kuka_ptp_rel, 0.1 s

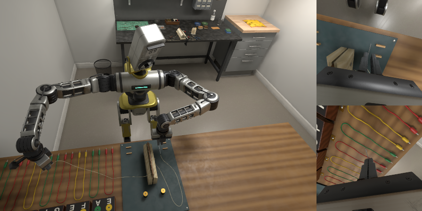R joints 119 68 -123 72 -78 87 47, 456 -508 954, 0 -1 -100, -72 -69 0, 1. L joints 98 31 -100 111 -86 81 -102, 384 75 905, 0 -2 -100, 3 100 -2, 10. Torso joints 366. Base. Camera 915 -106 1808, -67 19 -72, 20 98 7

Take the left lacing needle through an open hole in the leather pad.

R: PTP_REL {A1 0.24, A2 0.66, A3 0.67, A4 6.03, A5 -0.77, A6 -0.19, A7 1.97}
R: GRIP(0.0)
L: GRIP(9.8)
